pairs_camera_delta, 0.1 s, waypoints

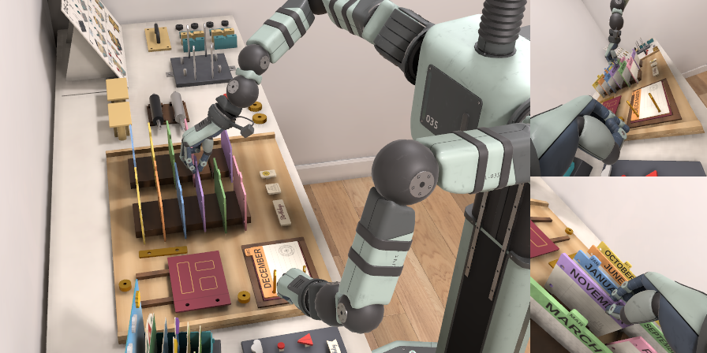R -152 -21 1623, -7 86 51, -97 5 -22, 0, tips 13 34 105, 20 47 105, 5 46 105, -8 34 52. L 64 223 1338, 4 51 86, 68 61 -40, 0, tips 18 -37 68, 14 -41 105, 5 -36 63, -8 -34 56. Base. Camera 1087, 1 -80 -60

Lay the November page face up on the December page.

R: position x=+1 y=-31 z=-25 thumb thumb_x=+1 thumb_y=+13 thumb_z=-5 index index_x=-1 index_y=-6 index_z=-2 middle middle_x=+0 middle_y=-7 middle_z=-3 ring ring_x=+0 ring_y=+0 ring_z=-1 | L: position x=+0 y=+0 z=+0 rotation rx=-0.1 ry=-0.4 rz=+0.0 thumb thumb_x=+1 thumb_y=+0 thumb_z=+0 index index_x=+0 index_y=+0 index_z=+0 middle middle_x=+0 middle_y=+0 middle_z=+0 ring ring_x=+0 ring_y=+0 ring_z=-1 | base forward=+0 left=+0 turn_left=+0.0
